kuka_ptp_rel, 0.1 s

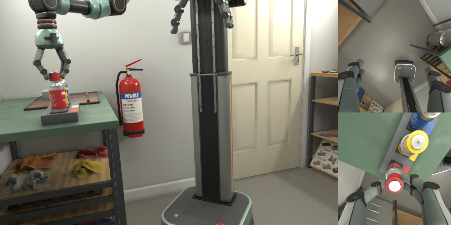R joints 46 5 44 3 -90 -167, 638 -287 1026, 0 0 -100, -96 28 0, 30, tips 0 -25 146, 12 21 147, -12 23 147. L joints 39 -1 77 -1 -115 90, 596 233 1135, 0 0 -100, 0 -100 0, 126, tips 0 75 145, 12 -74 147, -12 -74 147. Torso joints 945. Base. Camera 1282 506 1058, -86 -48 -20, -47 88 -6

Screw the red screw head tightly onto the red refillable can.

R: GRIP(13.0)
R: SET_thumb({thumb_x 0.0, thumb_y 8.2, thumb_z -3.0})
R: SET_index({index_x 0.0, index_y -5.8, index_z -0.8})
R: SET_middle({middle_x 0.0, middle_y -5.3, middle_z -1.9})
